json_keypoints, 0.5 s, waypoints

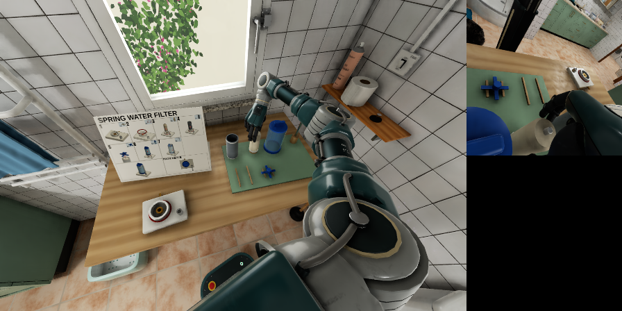R 508 -403 130, 0 0 -100, -50 87 0, 56, tips 15 12 124, 24 83 126, 6 82 125, -10 40 66, -21 39 59. Base. Head -31 53. Camera 118 -44 658, 51 -31 -80, -51 -86 0
{"arm": {"points": [508.2, -402.9, 249.8, 526.7, -435.4, 129.6, 488.8, -369.7, 130.0], "thumb": [15.1, 11.7, 124.3], "index": [23.6, 82.7, 125.6], "middle": [6.4, 82.4, 125.3], "ring": [-10.0, 40.1, 66.4], "little": [-20.9, 38.9, 59.5]}, "base": [0.0, 0.0, 0.000], "head": [-0.540, 0.926]}

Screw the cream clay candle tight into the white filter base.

{"arm": {"points": [507.8, -402.8, 243.0, 519.3, -423.0, 123.0, 495.9, -382.3, 123.1], "thumb": [16.6, 40.3, 118.9], "index": [22.7, 66.8, 123.1], "middle": [5.9, 66.4, 122.0], "ring": [-10.0, 40.1, 63.9], "little": [-20.9, 38.9, 56.5]}, "base": [0.1, -0.2, 0.000]}
